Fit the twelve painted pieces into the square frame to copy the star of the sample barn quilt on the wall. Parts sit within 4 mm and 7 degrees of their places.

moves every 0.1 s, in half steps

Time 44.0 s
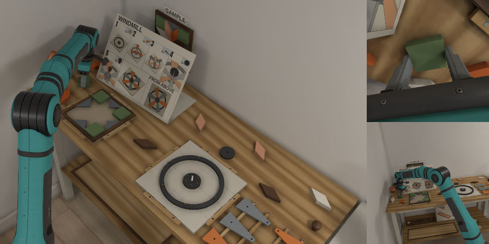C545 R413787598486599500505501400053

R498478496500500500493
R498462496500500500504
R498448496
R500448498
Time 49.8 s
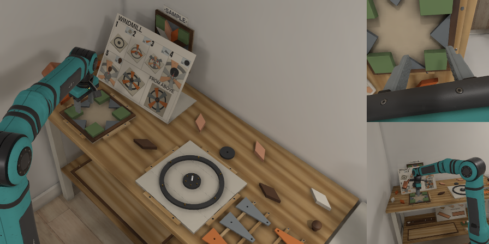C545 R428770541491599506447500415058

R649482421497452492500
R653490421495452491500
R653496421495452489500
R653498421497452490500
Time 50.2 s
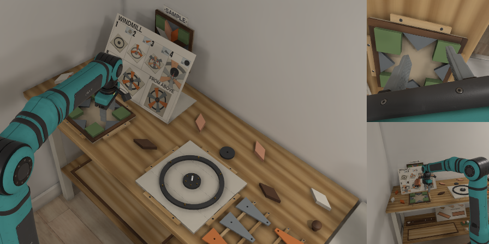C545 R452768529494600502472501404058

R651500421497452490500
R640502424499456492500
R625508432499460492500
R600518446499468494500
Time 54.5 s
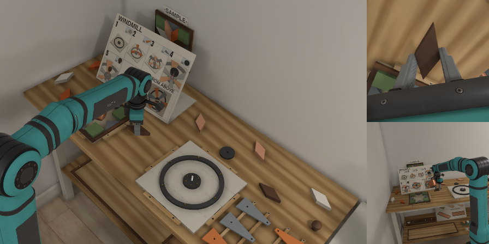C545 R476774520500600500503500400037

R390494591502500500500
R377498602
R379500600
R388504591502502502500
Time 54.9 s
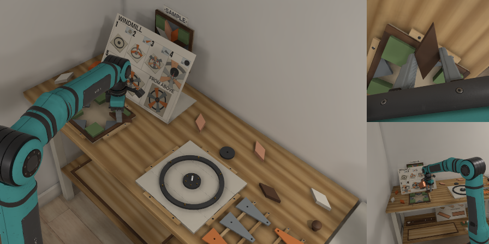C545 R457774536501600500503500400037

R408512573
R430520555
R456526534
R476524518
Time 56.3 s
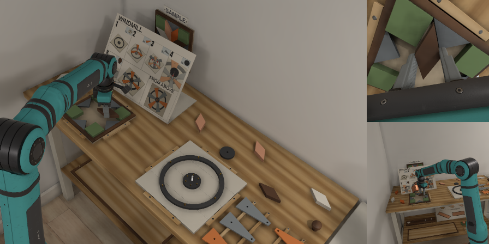C545 R446780545501600500502500400037

R500522498
R500520498
R500516496
R503512494
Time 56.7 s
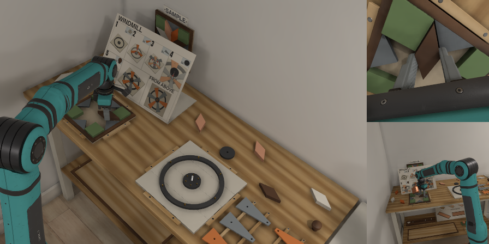C545 R446784545501600499502499400037

R505508494
hold
R502500496
hold
hold
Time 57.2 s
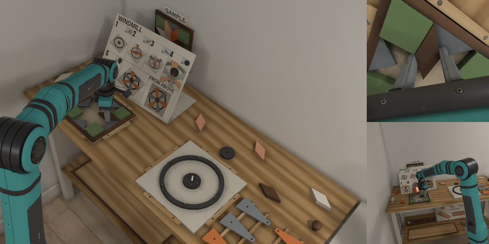C545 R447785545501600500502500400037

R500498498
R500498498500500500510
R500498498500500500508
hold
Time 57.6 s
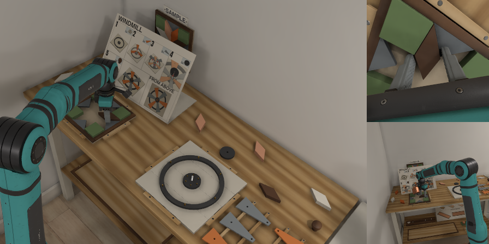C545 R447785545500600499502499400045

hold
R500494498
R500484498
R502470496502500500500
R511450491502504500500
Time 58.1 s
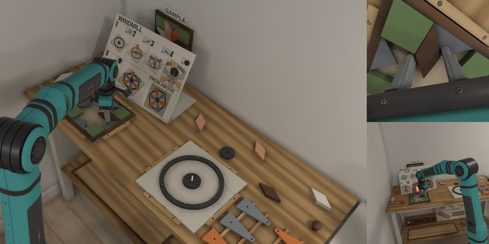C545 R447784545501600500502500400045

R524436484502508500513
R551430473500514500500
R580434460500520500500
R614444449500526500500
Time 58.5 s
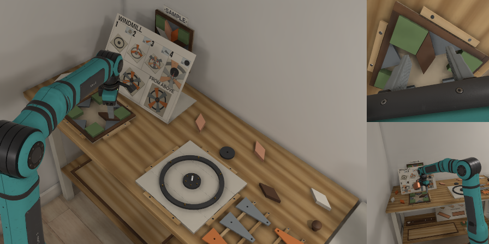C545 R454774542500600500496500400058

R637458441500530500500
R651472441500532500500
R659482442500532498500
R662490444500532498500
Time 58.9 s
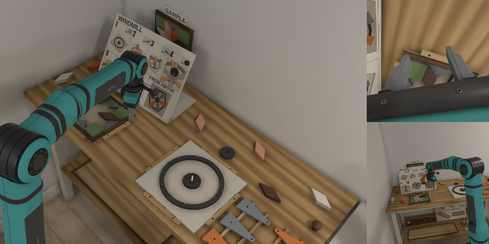C545 R477768533500600501479500402058

R664494448498532498500
R668496453498534498500
R669498457500534498500
R669500461500534498500
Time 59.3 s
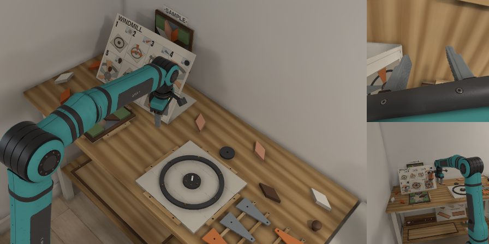C545 R503768525500600500461500408058

R669498463500532498500
R670498465500532498500
R670498467500532500500
R672500469500534500500
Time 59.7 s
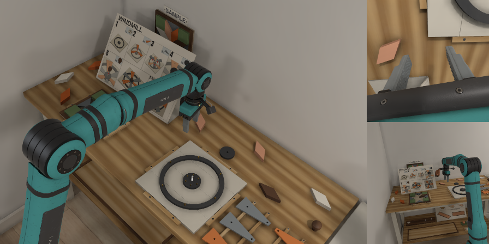C545 R530768520500600500445500416058

R672500471500534498500
R672500471498534498500
R672498471498534498500
R670498473500532498500
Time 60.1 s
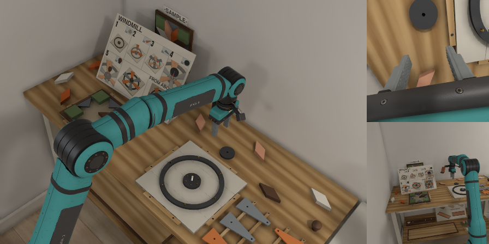C545 R558768516499600500430500428058

R668500473500532498500
R655504473500530498500
R639510476500528498500
R611520479500522498500
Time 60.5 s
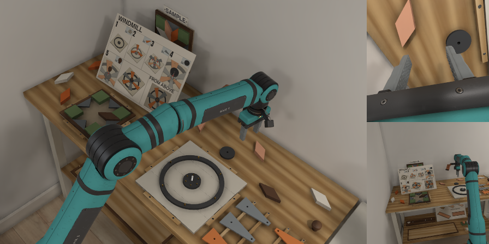C545 R584768512499600500419500441058

R582526484500516498500
R549528489
R525526494
R508518499
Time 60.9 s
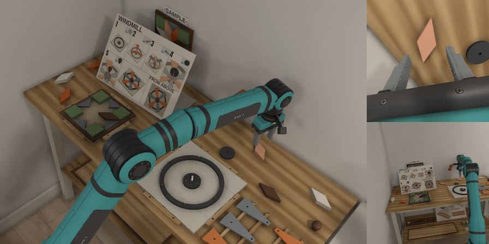C545 R594773510500600500415500447058

hold
hold
hold
hold
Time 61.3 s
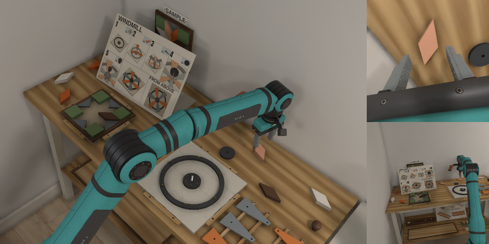C545 R595774510500600500415500447058

R498514498500502500493
R498530496
R501544494498502500500
R500546496
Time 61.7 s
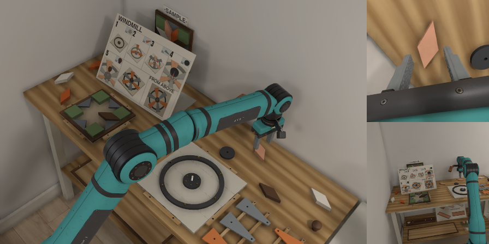C545 R595778510500600500415500448051

R498544496
R498538498
R498528498
R498518500
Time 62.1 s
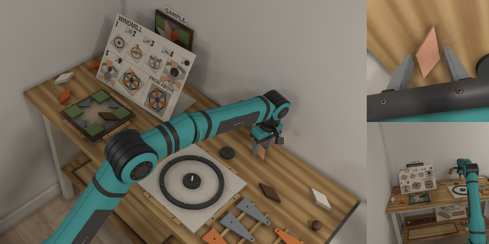C545 R595785509500600499415500448051

R498508500
hold
hold
R498496500500500500480
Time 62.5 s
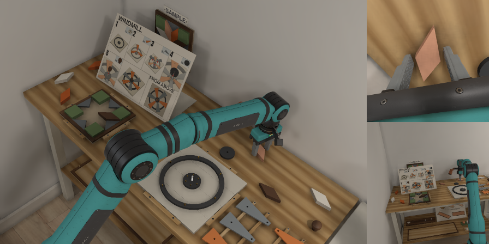C545 R595787509500600499415500448051

hold
hold
hold
R498496498500500500493
R498486498500500500504
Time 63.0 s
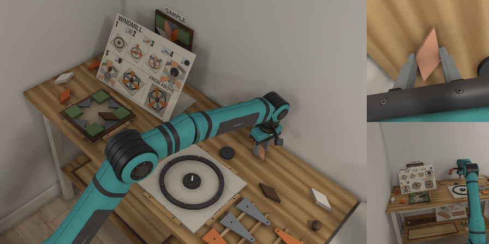C545 R595787509500600499415500448037

R498472498
R498454500
R498446500
R498456500
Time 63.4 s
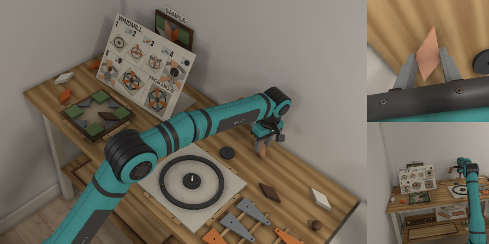C545 R595780509500600499415500448037

hold
hold
hold
hold
R496484498
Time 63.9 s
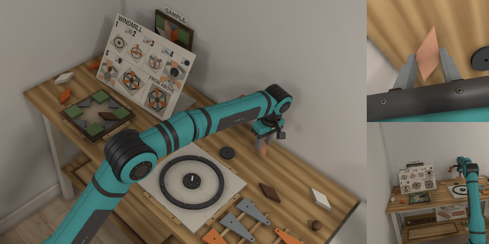C545 R595778509500600499415500448037

R490470497502504500500
R470456495502506498500
R448450493500508498500
R416452492500510500500
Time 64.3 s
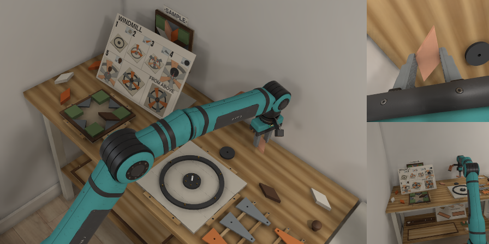C545 R592773509500600500413500450037

R391458489500512500500
R362472490500514500500
R342482492500514500500
R331490497500514502500
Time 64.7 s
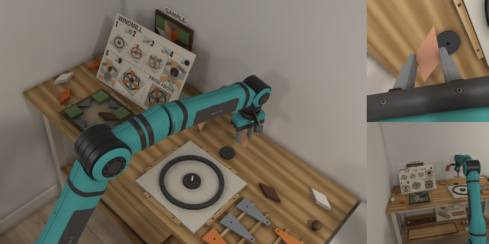C545 R572768507501600500410501457037

R327494503500514502500
R326496509502514502500
R326496515502514502500
R327496521502514502500
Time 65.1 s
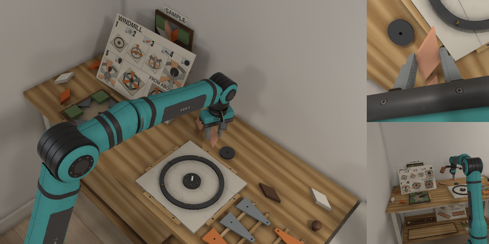C545 R544768508501600500407500464037

R328498527500514502500
R330498535500514502500
R331498543500514500500
R334496550502514500500
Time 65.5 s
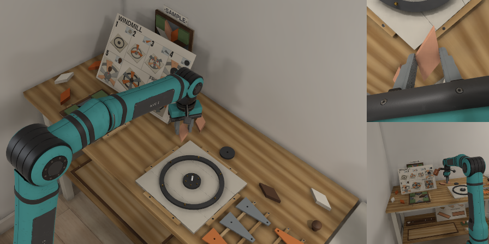C545 R517768514501600499404500472037

R336496556502514502500
R339498564502514502500
R342498572502514502500
R345498579502514502500
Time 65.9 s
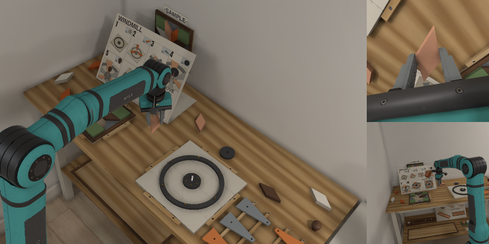C545 R491768524501600500402501479037

R349498583502514502500
R352496590502514502500
R356498596502514502500
R359502602500514502500
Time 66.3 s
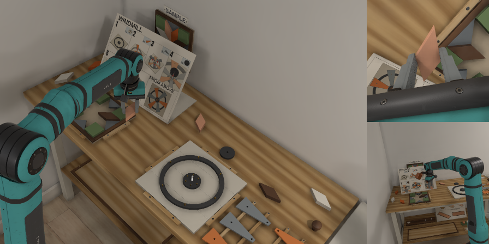C545 R467768537500600500401500487037

R365508605500514500500
R377516600502514500500
R396528590502512500500
R423538571502510502500
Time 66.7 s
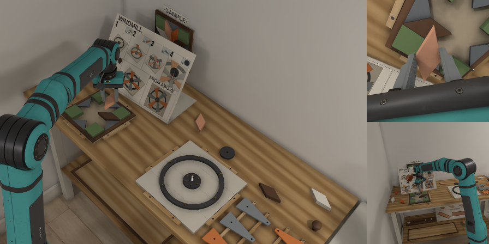C545 R446770553501600500400501495037

R447546551
R469542529
R484534515
hold
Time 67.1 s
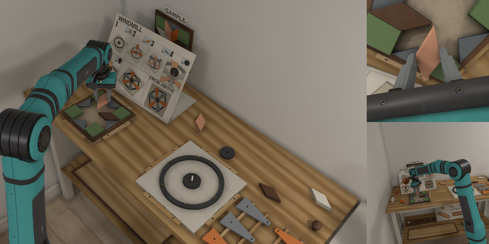C545 R440778560500600500400500498037

R498508500
hold
hold
hold
R500502498500502500500
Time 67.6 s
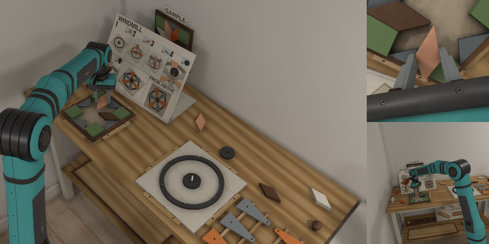C545 R439779560500600500400500498037

R500506498
R502514498
R500520496
R500522496
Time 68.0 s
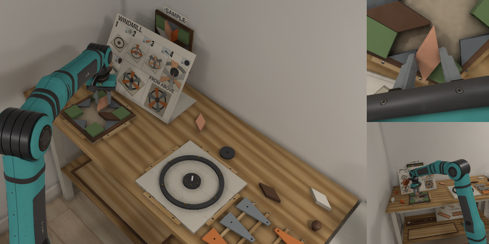C545 R440781560500600500400500498037

R500520498
R500514500
R502510502
hold
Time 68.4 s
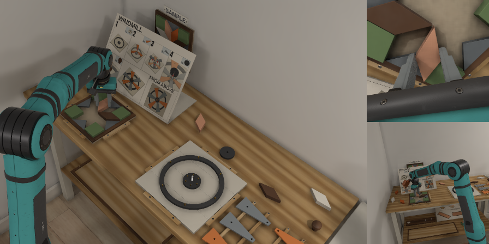C545 R440785561500600500400500498037

R502502502
hold
hold
hold
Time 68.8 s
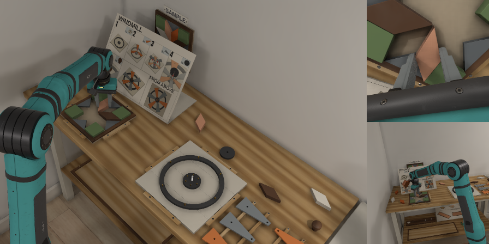C545 R440785561500600500400500498037

hold
R500498498502500498510
R500498498502500498508
hold
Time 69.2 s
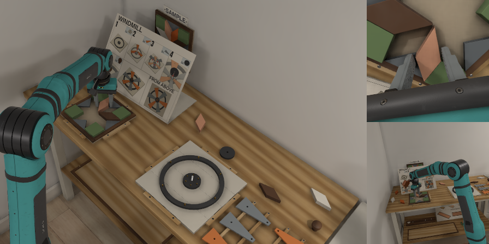C545 R440785561500600500400500498045

R498496498500500500500
R500490498
R500478498
R505460492500506500500
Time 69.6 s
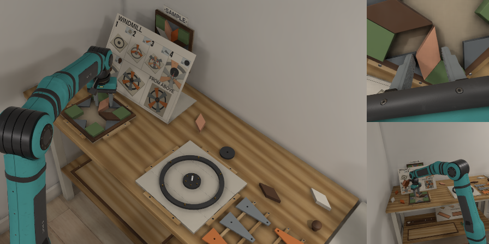C545 R440784561500600500400500498045

R512440483498518500500
R530432465498538500513
R550432443498556502500
R575440417496574502500
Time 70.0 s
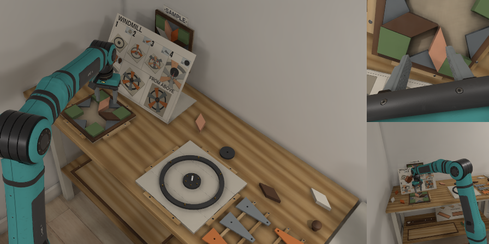C545 R445774555500600499402500520058

R597452397496590502500
R612466387496600502500
R622476384496606504500
R628484384496608504500
